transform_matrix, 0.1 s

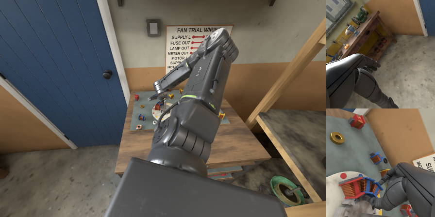R 229 -653 916, -23 -13 -96, 51 -86 0, 19, tips 12 17 104, 12 62 105, 5 36 56, -9 34 49, -19 34 44. L 504 262 1066, 0 0 -100, -100 0 0, 81, tips 13 10 103, 18 -89 104, 3 -90 105, -11 -90 102, -24 -88 86. Base. Head -75 43. Camera 73 -81 1406, 19 -71 -68, -97 -26 0
right matrix: 0.829 0.511 -0.229 0.229 0.494 -0.860 -0.131 -0.653 -0.263 -0.004 -0.965 0.916; gripper: 0.019; thumb: 0.012 0.017 0.104; index: 0.012 0.062 0.105; middle: 0.005 0.036 0.056; ring: -0.009 0.034 0.049; little: -0.019 0.034 0.044
left matrix: 0.001 -1.000 -0.002 0.504 -1.000 -0.001 0.001 0.262 -0.001 0.002 -1.000 1.066; gripper: 0.081; thumb: 0.013 0.010 0.103; index: 0.018 -0.089 0.104; middle: 0.003 -0.090 0.105; ring: -0.011 -0.090 0.102; little: -0.024 -0.088 0.086
base: 0.000 0.000 0.000
head: -1.310 0.751

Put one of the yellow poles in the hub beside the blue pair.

right matrix: 0.829 0.511 -0.229 0.230 0.494 -0.860 -0.131 -0.655 -0.263 -0.005 -0.965 0.926; gripper: 0.020; thumb: 0.012 0.017 0.105; middle: 0.005 0.036 0.061; ring: -0.009 0.035 0.052; little: -0.018 0.032 0.047
left matrix: 0.000 -1.000 0.000 0.504 -1.000 0.000 0.000 0.262 0.000 0.000 -1.000 1.066
head: -1.308 0.751
